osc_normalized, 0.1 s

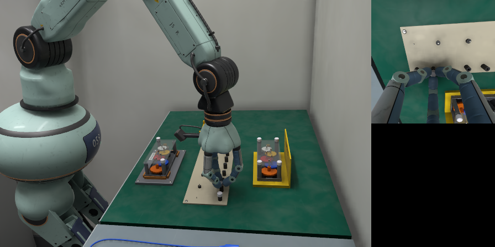R 451 -278 34, 0 0 -100, 67 74 0, 8, tips 0 -12 146, 11 6 146, -9 6 146. Base. Camera 426 -980 475, -6 92 -38, 100 3 -8

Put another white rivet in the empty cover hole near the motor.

[-0.055, 0.081, 0.064, 0.000, 0.000, 0.000, 1.00, 0.000, 0.000, 0.000, 0.000, 0.000, 0.000, 0.000, 0.000, 0.000, 0.000, 0.000, 0.000]
